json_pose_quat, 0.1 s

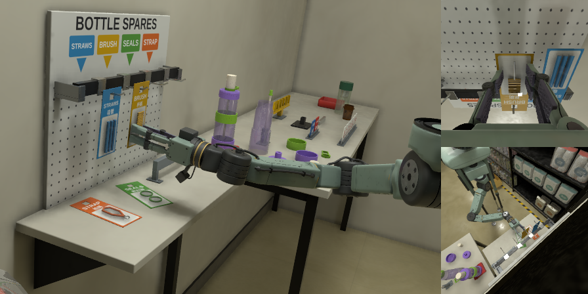R 886 29 172, 99 7 11, -7 100 -1, 43. Base. Camera 234 986 508, 40 -87 -29, -88 -45 13
{"arm": {"position": [0.886, 0.029, 0.172], "rotation": [0.745, -0.026, 0.666, 0.024], "gripper": 0.043}, "base": [0.000, 0.000, 0.000]}

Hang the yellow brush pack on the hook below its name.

{"arm": {"position": [0.899, 0.029, 0.167], "gripper": 0.039}}
